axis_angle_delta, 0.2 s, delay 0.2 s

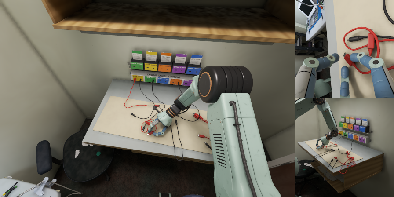R 375 241 858, -46 61 -65, 39 -52 -76, 27, tips 0 -21 147, 19 10 147, -18 11 146. Base. Head 8 50. Camera 47 221 1554, 64 9 -77, 14 -99 0

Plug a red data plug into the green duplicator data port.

position: -0.2 0.3 -1.5; rotation: 1.00 -0.07 -0.07 0.4; gripper: 2.7; index: 0.0 0.0 0.0; middle: -0.1 0.0 0.0
